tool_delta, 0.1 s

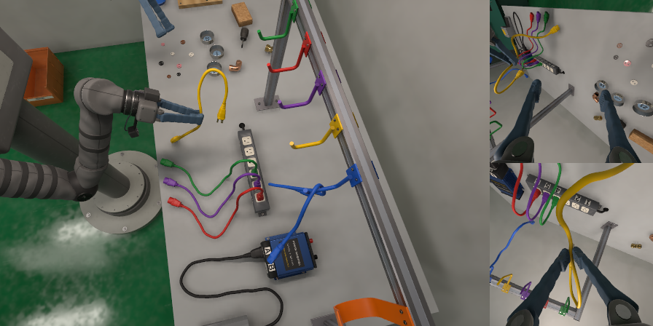R -112 673 380, 88 46 5, -31 50 81, 6. L -236 678 703, 47 71 -53, -4 61 79, 124. Camera 910, 3 94 34, 100 -3 0

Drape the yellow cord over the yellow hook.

R479464488504495478494
